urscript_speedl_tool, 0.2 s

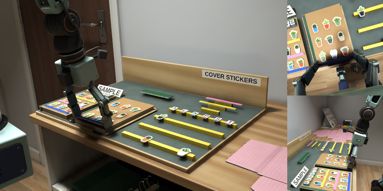R -166 361 863, 13 98 15, 75 0 -66, 123. Camera 400, -2 33 94, 100 6 0

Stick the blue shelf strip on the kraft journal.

speedl(in_tool([-0.002, 0.001, 0.005, 0.00, 0.00, 0.00]), a=5)
rq_move(0)
